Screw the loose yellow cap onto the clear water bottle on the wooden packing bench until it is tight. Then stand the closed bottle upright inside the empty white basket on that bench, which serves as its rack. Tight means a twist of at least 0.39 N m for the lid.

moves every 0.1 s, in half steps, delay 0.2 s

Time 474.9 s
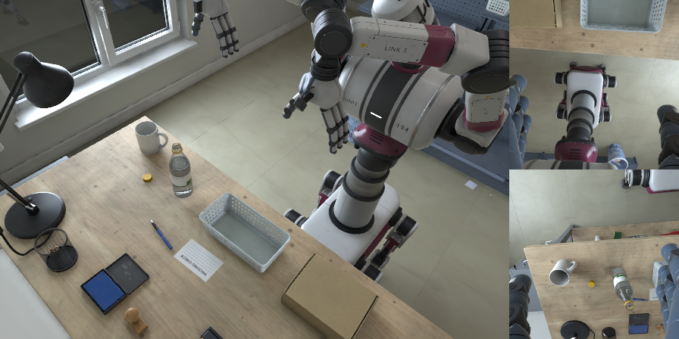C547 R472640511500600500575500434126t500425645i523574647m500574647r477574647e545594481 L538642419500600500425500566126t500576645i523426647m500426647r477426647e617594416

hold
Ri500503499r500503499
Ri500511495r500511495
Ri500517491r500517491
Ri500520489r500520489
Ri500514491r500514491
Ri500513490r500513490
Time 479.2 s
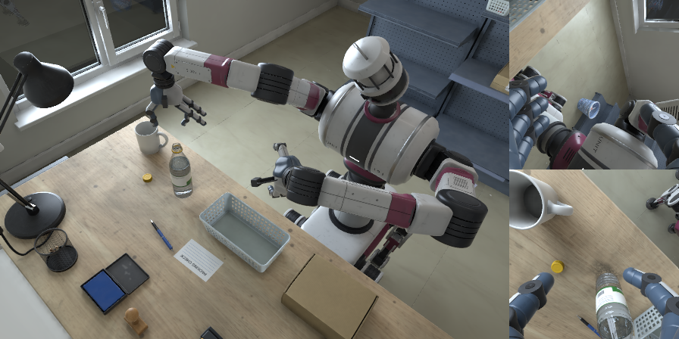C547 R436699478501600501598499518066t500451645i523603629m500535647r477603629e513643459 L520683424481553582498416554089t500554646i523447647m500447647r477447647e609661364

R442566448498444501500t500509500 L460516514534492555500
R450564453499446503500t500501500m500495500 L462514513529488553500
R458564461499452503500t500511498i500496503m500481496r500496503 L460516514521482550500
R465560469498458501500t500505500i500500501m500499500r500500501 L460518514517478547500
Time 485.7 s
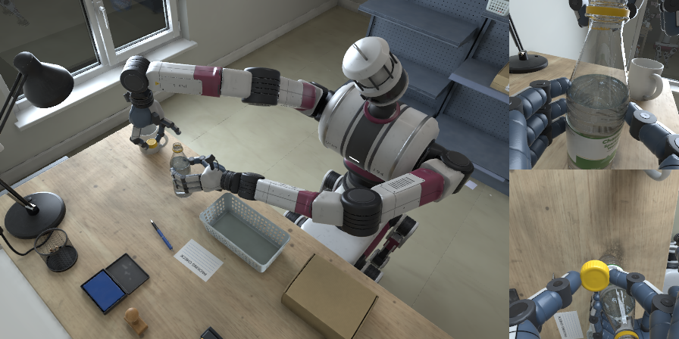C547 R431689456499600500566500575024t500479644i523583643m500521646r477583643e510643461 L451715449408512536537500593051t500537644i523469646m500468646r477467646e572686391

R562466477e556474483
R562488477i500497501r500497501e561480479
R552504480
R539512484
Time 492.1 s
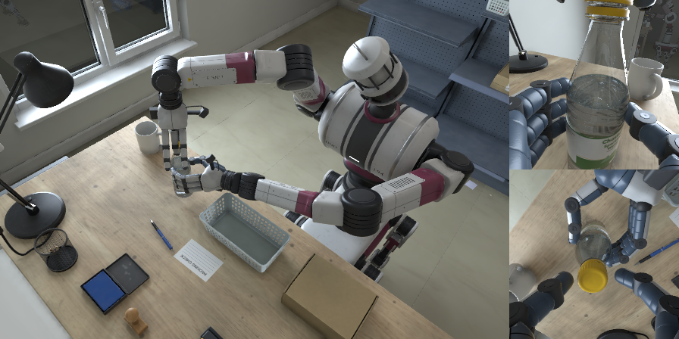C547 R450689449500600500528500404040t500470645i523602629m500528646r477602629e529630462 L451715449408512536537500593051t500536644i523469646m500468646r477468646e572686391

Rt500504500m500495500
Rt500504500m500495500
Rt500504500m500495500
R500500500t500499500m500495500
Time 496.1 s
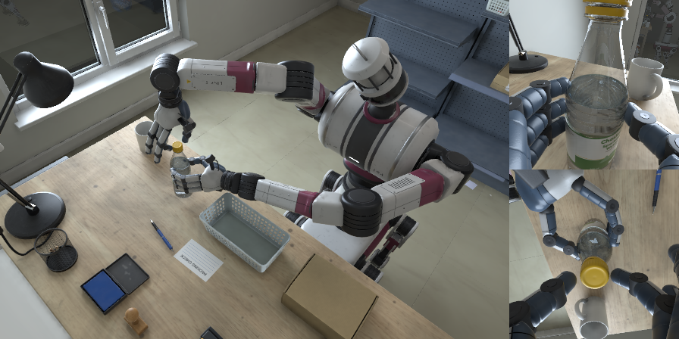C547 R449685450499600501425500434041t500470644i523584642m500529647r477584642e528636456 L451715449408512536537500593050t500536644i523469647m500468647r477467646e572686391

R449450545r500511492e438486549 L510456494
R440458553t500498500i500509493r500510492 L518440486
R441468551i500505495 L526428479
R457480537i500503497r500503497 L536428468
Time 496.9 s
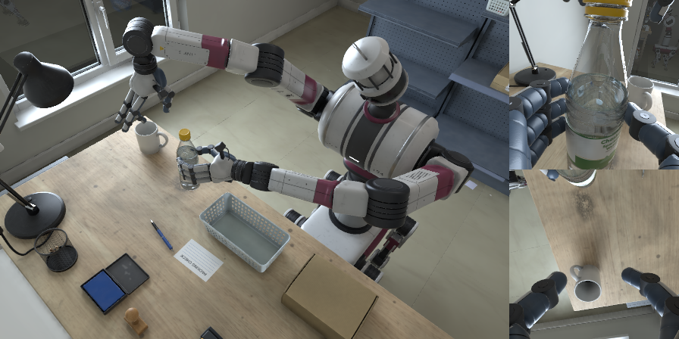C547 R433672464500600500425500434055t500463645i523602629m500536647r477599632e510635471 L462693439407512536536500593050t500536644i523469647m500468647r477467646e584665382

L583490429
L586496425
Rr500504496 L586498425
L586500425
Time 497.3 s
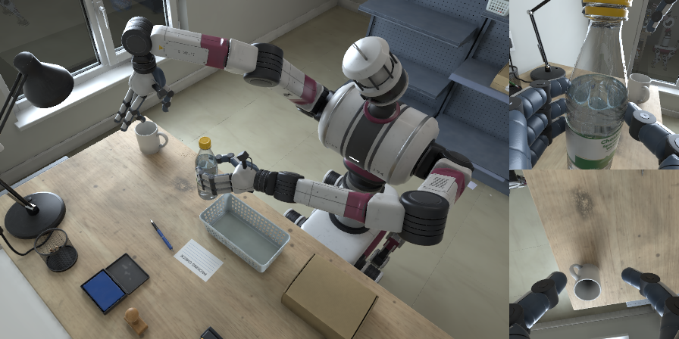C547 R433672464500600501425500434055t500463645i523602629m500536647r477598633e510635471 L479690424407512536536500593050t500536644i523469647m500468647r477467646e601663368

L586500425
L584500426
Rr500504496 L579500430
L568502439
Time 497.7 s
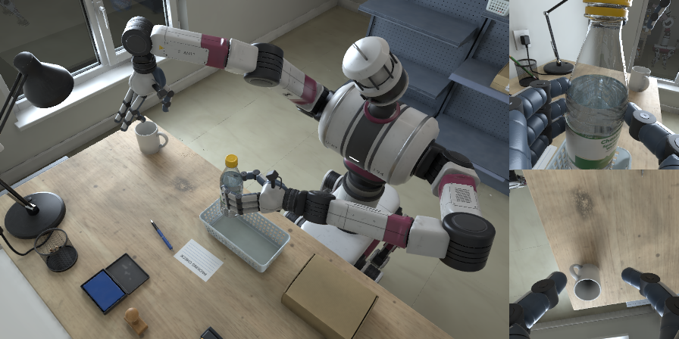C547 R433672464500600501425500434055t500463645i523602629m500536647r477598633e510635471 L496690409407512536536500593050t500536644i523469647m500468647r477467646e621667356

L555502451
L540500466
Rr500504496 L526500479
Rr500506494 L511500489
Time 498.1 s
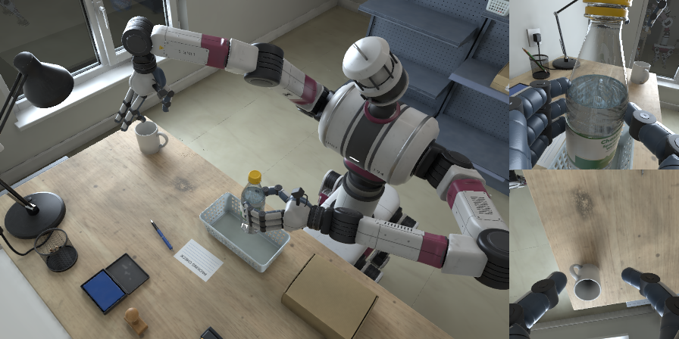C547 R433672464500600501425500434055t500463645i523602629m500536647r477598633e510635471 L508690398407512536536500593050t500536644i523469647m500468647r477467646e637672351

hold
Lt500477495i500514497r500514497
Rr500504496
hold
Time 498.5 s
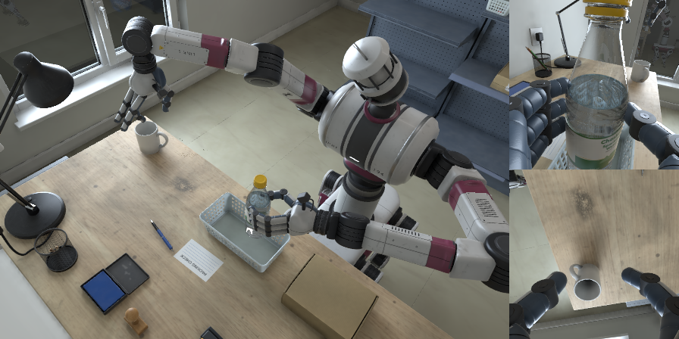C547 R433672464500600501425500434055t500463645i523602629m500536647r477599632e510635471 L510690397408512536536500593050t500536644i523469647m500468647r477467646e638673351

L501502502
L501508502
L501518502
Rr500504496 L501530502
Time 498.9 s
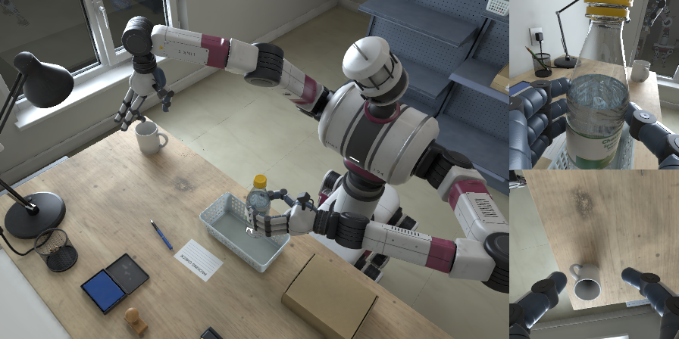C547 R433672464499600501425500434055t500463645i523602629m500536647r477598633e510635471 L510691397408512536537500593051t500536644i523469647m500468647r477468646e638673351

L503544501
L503556501
L501560502
Rr500504496 L501558502
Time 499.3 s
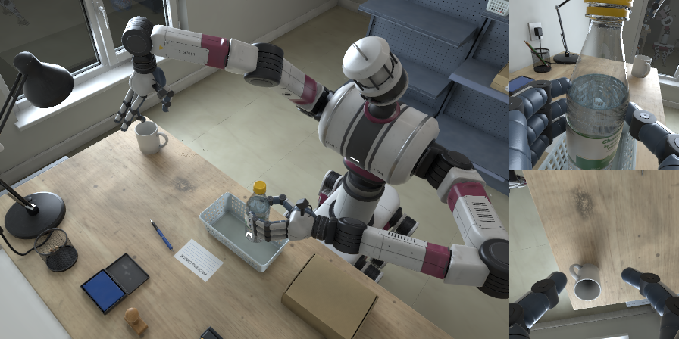C547 R433672464500600501425500434055t500463645i523602629m500536647r477598633e510635471 L510700397408512536536500593051t500537644i523469647m500468647r477468646e638680349

L500548500
L502538499
L500528500
Rr500506494 L500520500
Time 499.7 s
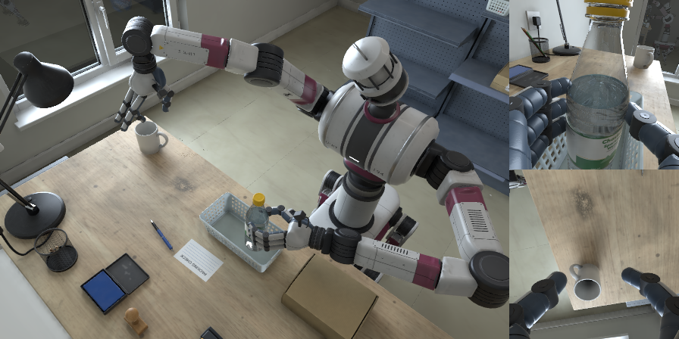C547 R433672464500600501425500434055t500463645i523602629m500536647r477598633e510635471 L510711397408512536537500593051t500537644i523469647m500468647r477468646e637690349

L500514500
Rr500504496 L500508500
Rr500504496
hold
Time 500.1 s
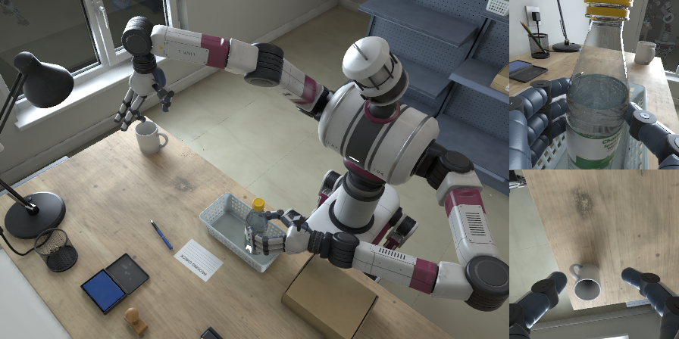C547 R433672464499600501425500434055t500463645i523602629m500536647r477599632e510635471 L510714397408512536536500593051t500537644i523469647m500468647r477468646e637693348

Rr500504496
hold
hold
Lt500488498i500507499m500507499r500507499
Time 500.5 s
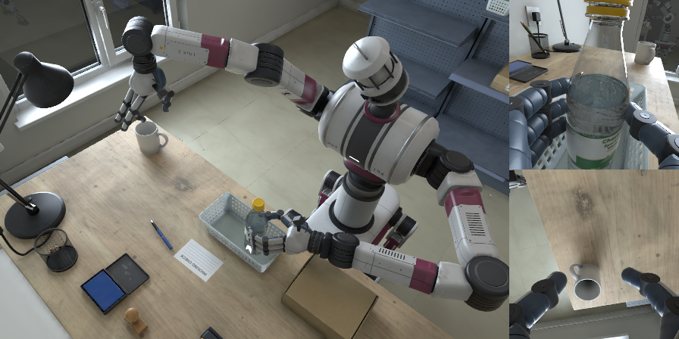C547 R433672464500600501425500434055t500463645i523602629m500536647r477598633e510635471 L510714397408512536536500593051t500537644i523469647m500468647r477468646e637693348

Rr500504496 L500500500t500501500i500501500m500501500r500501500
Lt500501500i500498500m500498500r500498500
Lt500502500i500497500m500497500r500497500
L501500502t500502500i500496500m500496500r500496500
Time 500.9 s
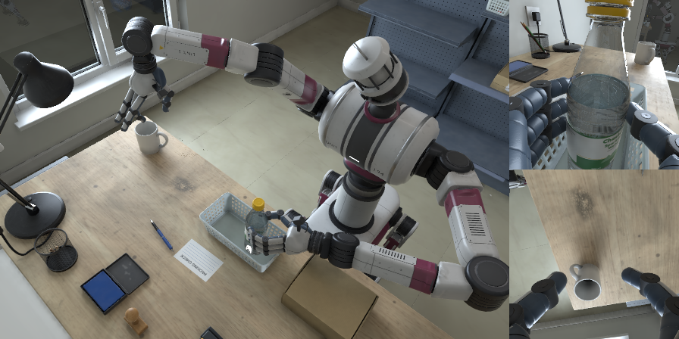C547 R433672464500600501425500434055t500463645i523602629m500536647r477598633e510635471 L510714397408512536536500593055t500539645i523468647m500467647r477466647e637693348

Rr500506494 Lt500507500i500490500m500491500r500492500
Lt500517500i500480500m500481500r500482500
Rr500504496 Lt500520500i500476499m500478499r500479500
Rr500504496 L504496498t500514500i500484499m500485499r500485500
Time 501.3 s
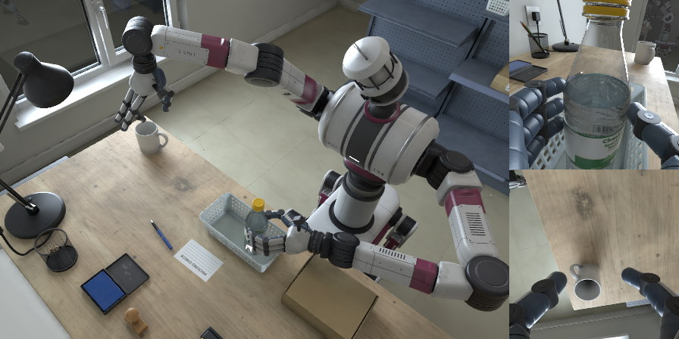C547 R433672464500600501425500434055t500463645i523602629m500536647r477599633e510635471 L510714397408512536537500593070t500545645i523458647m500458647r477458647e637693348

L511492495t500507500
Rr500504496 L522486491i500499500m500498500
L533480486
L547472483
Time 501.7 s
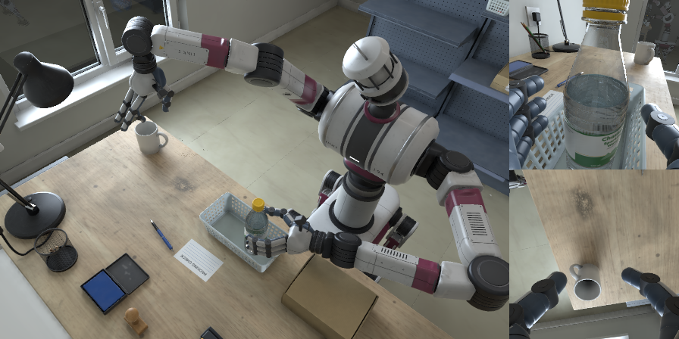C547 R433672464500600501425500434055t500463645i523602629m500536647r477598633e510635471 L512713396408512536536500593097t500558645i523443646m500443646r477443647e640692348

L558466478
Rr500504496 L560466477
L554468480
L541478485
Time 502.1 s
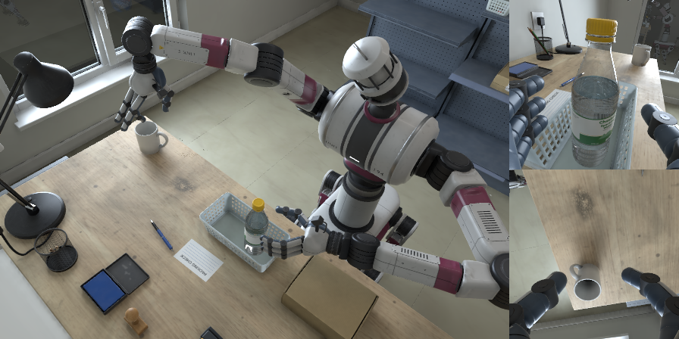C547 R433672464500600501425500434055t500463645i523602629m500536647r477598633e510635471 L523706392407512536536500593098t500558645i523443647m500443646r477443647e653689348

L526486489
Rr500504496 L511494495
hold
L500498500
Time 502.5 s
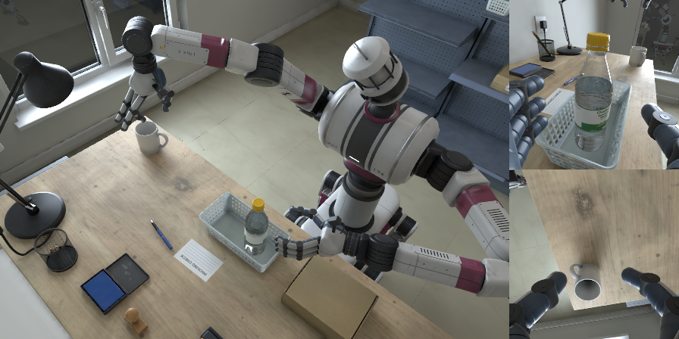C547 R433672464500600501425500434055t500463645i523602629m500536647r477598633e510635471 L529703390408512536536500593098t500558645i523443647m500443646r477443647e660688349

hold
Rr500504496 L500500500
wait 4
Rr500504496
hold
hold
hold
Rr500504497
hold
hold
Rr500504496
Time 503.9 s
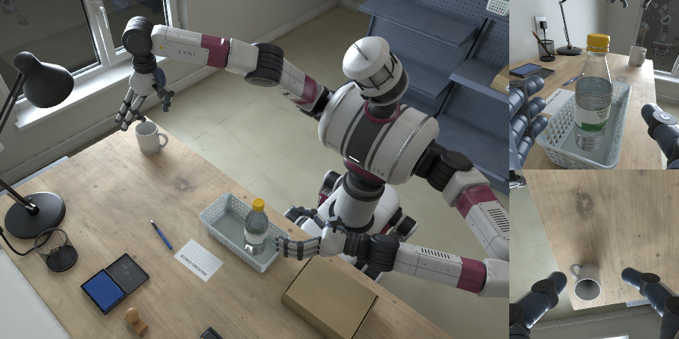C547 R433672464499600501425500434055t500463645i523602629m500536647r477598634e510635471 L529703390408512536537500593098t500558645i523443647m500443646r477443647e660688349

hold
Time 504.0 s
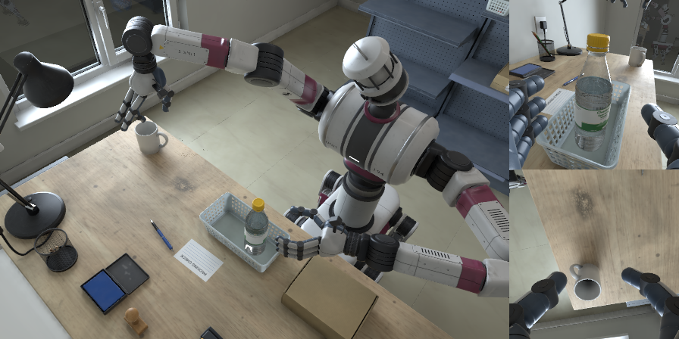C547 R433672464499600501425500434055t500463645i523602629m500536647r477599633e510635471 L529703390408512536537500593098t500558645i523443647m500443646r477443647e660688349

Rr500504497
done
